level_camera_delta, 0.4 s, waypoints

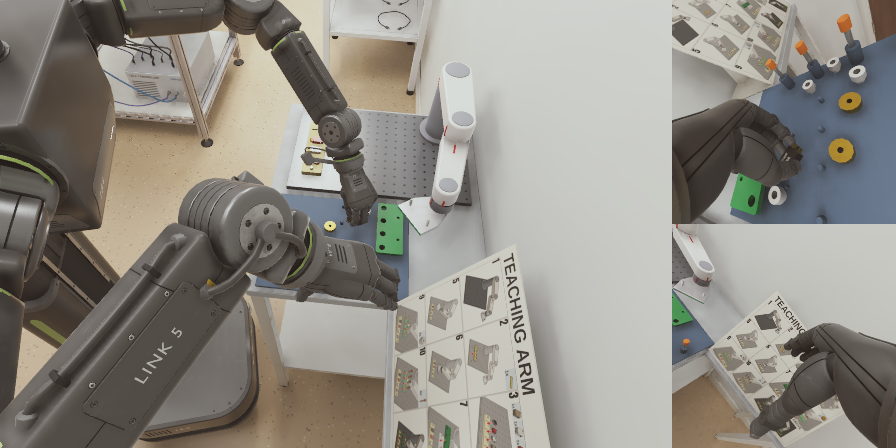R 20 453 221, 0 100 0, 98 0 17, 81, tips 13 -10 103, 18 89 104, 3 90 105, -11 90 102, -24 88 86. L 54 758 545, -1 100 0, -46 0 89, 13, tips 12 -25 104, 20 -52 105, 5 -49 105, -8 -36 47, -18 -35 43. Base. Camera 807, 2 82 57, 100 -2 0

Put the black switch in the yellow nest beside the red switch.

R501500498t500500500 L480497569500527499487t499489497i500503499m500506497r499499500l500500500 B500500500
